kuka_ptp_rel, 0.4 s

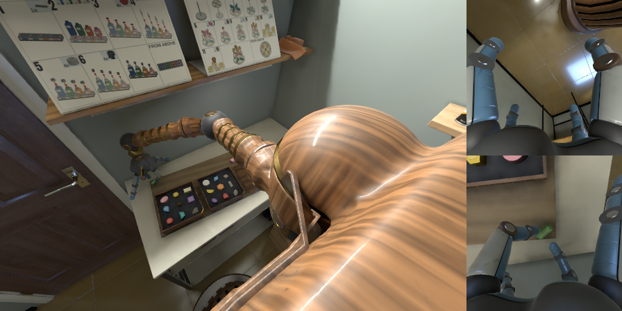R joints 25 75 -101 66 81 -74 23, 809 -150 61, 0 0 -100, 94 34 0, 38, tips 0 -29 179, 143 0 160, 0 29 179, -144 0 159. L joints 24 76 90 140 -81 -101 -73, 89 614 264, 0 0 -100, 0 -100 0, 195, tips 0 110 179, 110 0 179, 0 -110 179, -110 0 179. Torso joints 461. Base. Head -47 47. Camera 92 -56 855, 46 -50 -73, -73 -68 0

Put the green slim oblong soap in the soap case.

R: PTP_REL {A1 -0.65, A2 -1.84, A3 -0.15, A4 -2.13, A5 -1.08, A6 1.20, A7 -1.00}
R: GRIP(21.1)
R: SET_thumb({thumb_x 0.0, thumb_y 5.0, thumb_z 0.0})
R: SET_middle({middle_x 0.0, middle_y -4.5, middle_z 0.2})
